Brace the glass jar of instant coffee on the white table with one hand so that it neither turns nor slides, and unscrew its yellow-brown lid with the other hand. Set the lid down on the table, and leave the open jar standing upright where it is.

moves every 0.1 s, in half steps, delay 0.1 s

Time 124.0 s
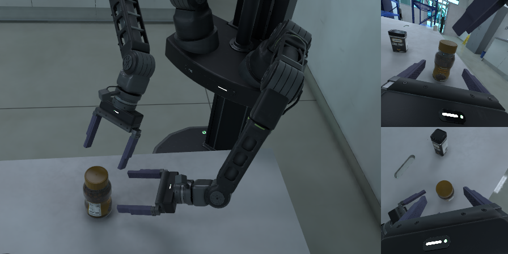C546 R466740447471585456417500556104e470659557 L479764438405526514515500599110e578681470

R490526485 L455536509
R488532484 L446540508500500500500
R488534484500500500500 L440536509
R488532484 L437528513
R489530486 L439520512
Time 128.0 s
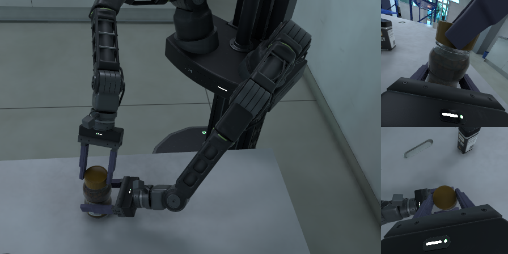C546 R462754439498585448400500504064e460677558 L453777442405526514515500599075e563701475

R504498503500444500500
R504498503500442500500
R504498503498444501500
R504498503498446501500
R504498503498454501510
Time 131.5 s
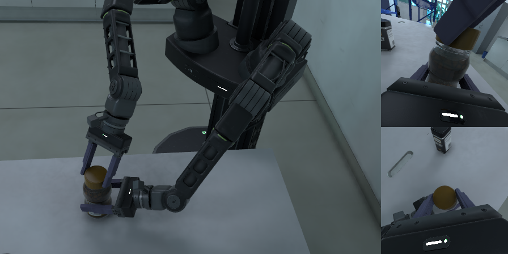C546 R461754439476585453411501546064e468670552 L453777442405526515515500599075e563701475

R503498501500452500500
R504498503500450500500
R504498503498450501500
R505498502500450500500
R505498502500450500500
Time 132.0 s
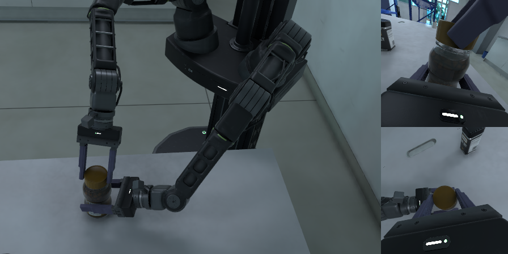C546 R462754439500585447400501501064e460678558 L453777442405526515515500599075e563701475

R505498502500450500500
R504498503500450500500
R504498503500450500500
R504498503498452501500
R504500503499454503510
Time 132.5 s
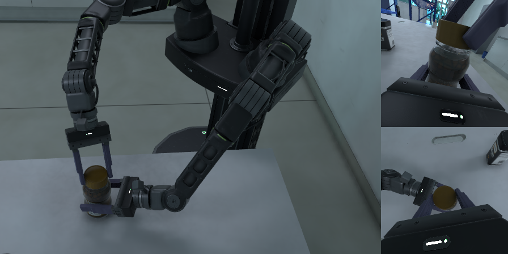C546 R462754439525585453411501455064e459690555 L453777442405526515515500599075e562701475

R504500503499466503507
R502500504498478501512
hold
R501500502
hold
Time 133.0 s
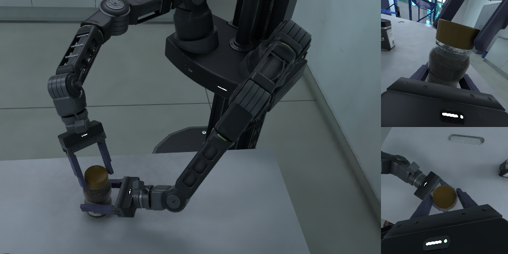C546 R463754440533585458420501440076e463694550 L453777442405526515515500599075e563701475

hold
R501498502500510500500
R500498500500522500500
R498496501501542502500
R498496501500560500500
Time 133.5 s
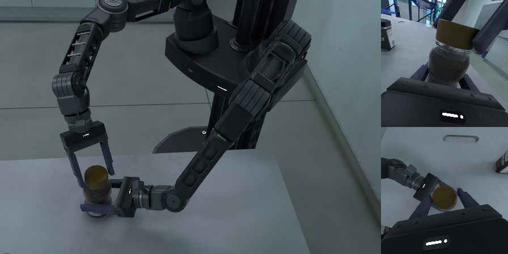C546 R462754439524585453411500455076e460690555 L453777442405526515515500599075e563701475

R498498501500568500500
R498498501500570500500
R500496500500572500500
R497498504500574500500
R497498504500572500500
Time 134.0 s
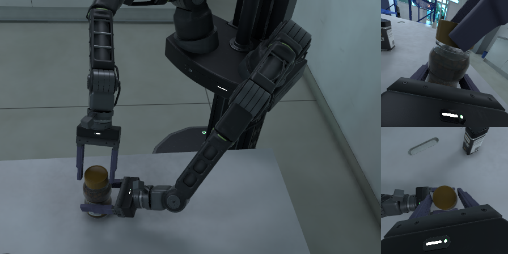C546 R461754439490585448402500520076e463673556 L453777442405526515515500599075e563701475

R497498504500566500473
R499498503500550500500
R499498503500532500500
R499498503500516500500
hold
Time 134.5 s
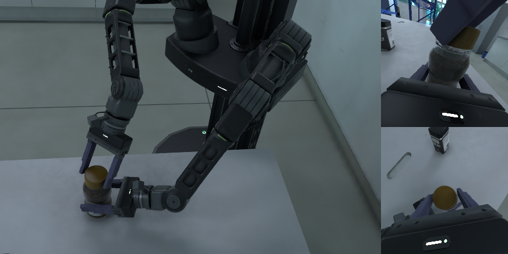C546 R461754439471585456417501556066e471669549 L453777442405526515515500599075e563701475

hold
hold
hold
hold
hold
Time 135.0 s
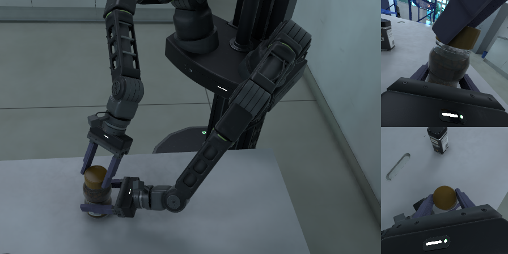C546 R461754439471585456417501556065e471669549 L453777442405526515515500599075e563701475

R502498504500496500500
R502498504500490500500
R504498503500478500500
R503498501500464500500
R503498501500456500500
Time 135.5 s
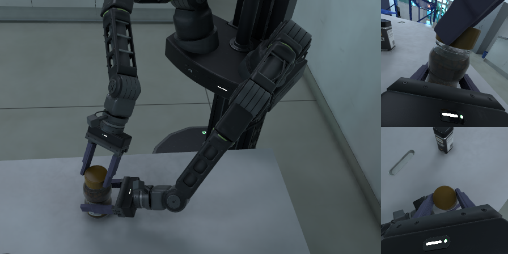C546 R461754439478585452409501542065e468669552 L453777442405526515515500599075e563701475

R504498503500452500500
R504498503500450500500
R504498503500450500500
R504498503500448500500
R504498503500448500500
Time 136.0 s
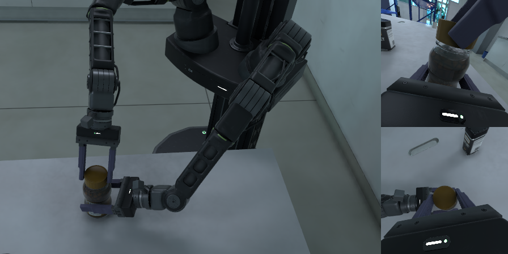C546 R462754439503585447400501496065e459678558 L453777442405526515515500599075e563701475

R504498503500450500500
R504498503500450500500
R504498505498450501500
R504498503499452503500
R504498503501460502510
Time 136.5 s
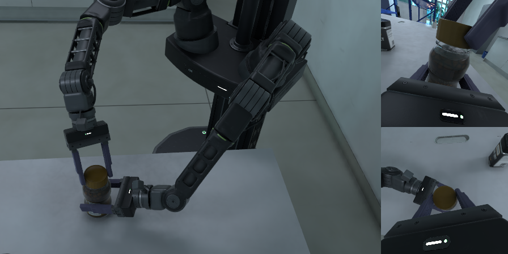C546 R462754439527585454413501451065e460691554 L453777442405526515515500599075e562701475

R504500503501472502507
R502500504498486501511
R502498504498494501500
R501498502
hold
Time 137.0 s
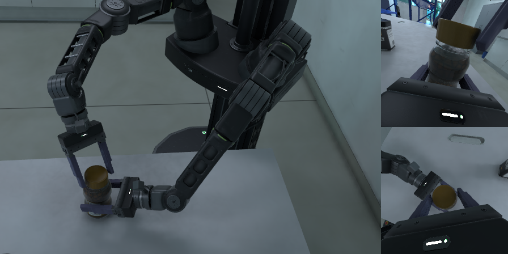C546 R463754440533585458421500439076e463693550 L453777442405526515515500599075e563701475

R501498502500506500500
R501498502500516500500
R498498501500532500500
R498496501501552502500
R498498501500564500500
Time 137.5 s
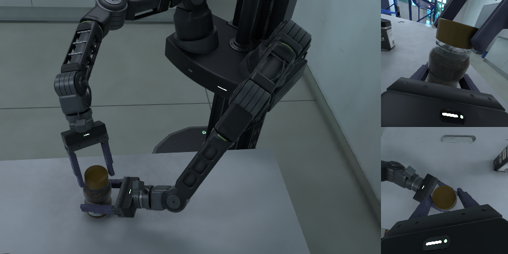C546 R462754439521585452408500460076e459688556 L453777442405526515515500599075e563701475

R498498501500570500500
R496498502500572500500
R499496503500574500500
R497498504500572500500
R496498502500570500500
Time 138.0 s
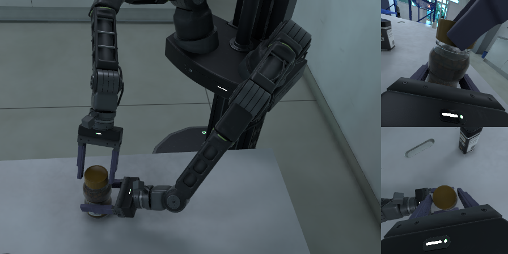C546 R461754439487585449403500526076e465671555 L453777442405526515515500599075e563701475

R497498504500560500474
R499496503500542500500
R499496503500524500500
hold
hold
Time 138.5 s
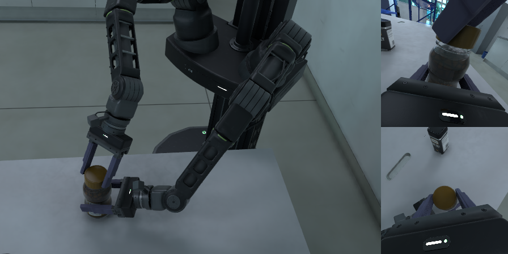C546 R461754439471585456417501556065e472668549 L453777442405526515515500599075e563701475

hold
hold
hold
hold
hold
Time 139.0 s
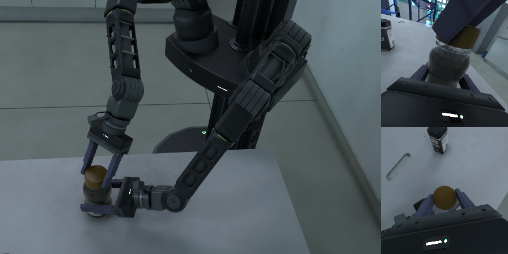C546 R461754439471585456417501556064e472668549 L453777442405526515515500599075e563701475

R502500504
hold
hold
hold
hold
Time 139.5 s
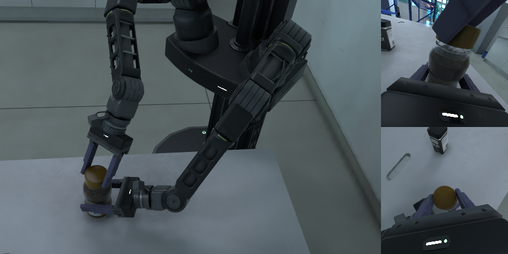C546 R461754439471585456417501556064e472668549 L453777442405526515515500599075e563701475

R504500503500496500500
R504500503500490500500
R504500503500478500500
R503500501500464500500
R504500503500454500500
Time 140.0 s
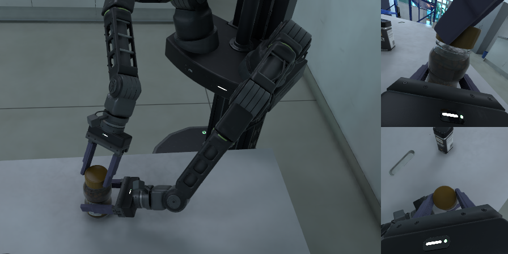C546 R461753439478585452409501542064e469668552 L453777442405526515515500599075e563701475

R504500503500450500500
R505500502500450500500
R505500502500450500500
R504500503500448500500
R504500503500448500500
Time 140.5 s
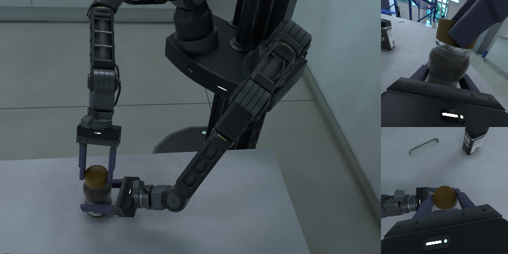C546 R462753439502585447400500496064e460677558 L453777442405526515515500599075e563701475

R504500505500450500500
R504500505500450500500
R504500503500450500500
R504498503500452500500
R502496504500460500500
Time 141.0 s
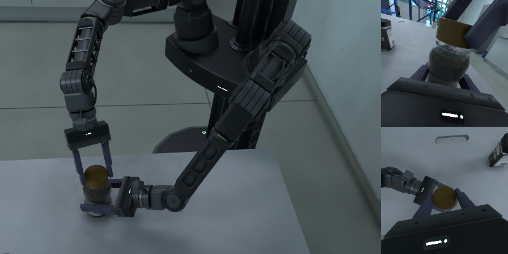C546 R463753439526585454413501451064e460690554 L453778442405526515515499599075e563701475

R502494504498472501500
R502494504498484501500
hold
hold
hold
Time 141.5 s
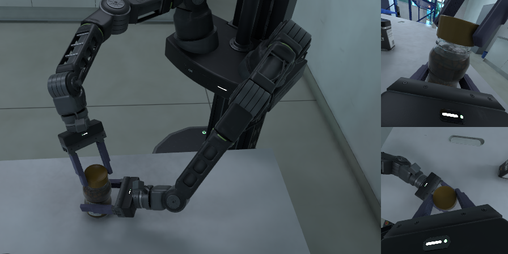C546 R463753439533585458421500439064e463692550 L453778442405526515515500599075e563701475

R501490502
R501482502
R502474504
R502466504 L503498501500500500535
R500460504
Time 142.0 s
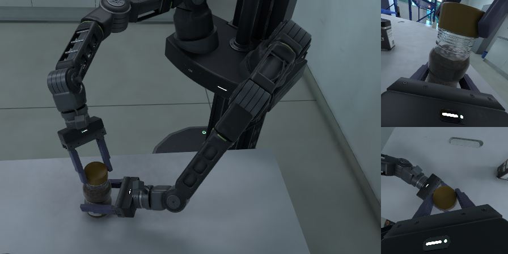C546 R463748440532585458420500439066e463690550 L453777442405526515515499599075e563701475

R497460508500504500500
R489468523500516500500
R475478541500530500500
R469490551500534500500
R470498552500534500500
